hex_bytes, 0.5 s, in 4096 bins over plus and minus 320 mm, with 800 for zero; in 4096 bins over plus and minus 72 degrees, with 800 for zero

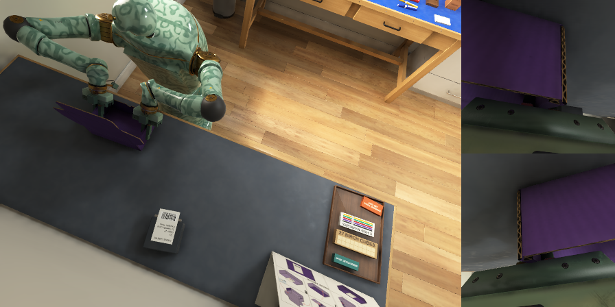R -490 951 549, -18 81 -56, 95 -1 -32, 10. L -276 948 464, -20 79 -58, 95 1 -32, 9. Base. Camera 1780, 10 92 38, 99 -10 0

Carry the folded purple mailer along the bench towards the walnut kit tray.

70F82C7F781A81981FEFF6CD81D83081A800832F07800800800
